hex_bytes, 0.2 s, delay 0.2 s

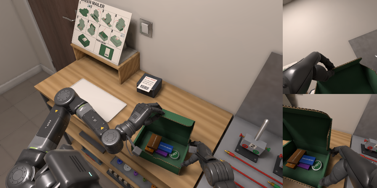R 201 786 385, -45 86 24, 51 3 86, 86, tips 17 -5 124, 24 96 126, 7 96 125, -10 41 62, -22 39 57. L 75 630 488, 72 50 48, -25 83 -49, 0, tips 17 -40 124, 26 -52 126, 9 -53 124, -10 -43 56, -22 -42 51. Base. Camera 1686, 0 73 69, 100 0 0

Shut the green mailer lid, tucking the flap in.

8008008008008008004238008008008008008008008008008008007DF8038087F48407F57E07E776A7ECFFF8008D884F8267A482081A799828800800800800800800800800800
